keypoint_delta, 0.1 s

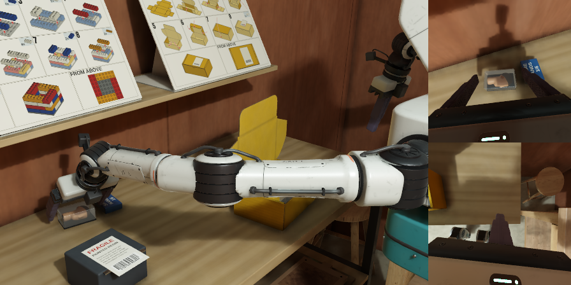R 477 464 1305, -17 97 20, 77 0 64, 0. L -339 581 1014, -41 74 53, 79 0 61, 118. Base. Camera 618, 0 37 93, 100 -1 0

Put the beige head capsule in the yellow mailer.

R500500500 L501500499469501477529501524 B500500500
